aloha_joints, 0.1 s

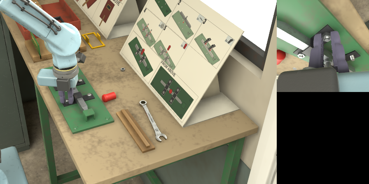R joints -78 15 -54 132 6 47 120, 350 176 944, 1 1 -100, -85 52 0, 12. Torso joints 459. Camera 111 -741 1667, 36 72 -60, 90 -43 2
[-1.369, 0.256, -0.944, 2.302, 0.111, 0.818, 2.100, 0.17, 0.459]

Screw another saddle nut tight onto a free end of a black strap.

[-1.367, 0.257, -0.945, 2.301, 0.113, 0.819, 2.104, 0.31, 0.459]
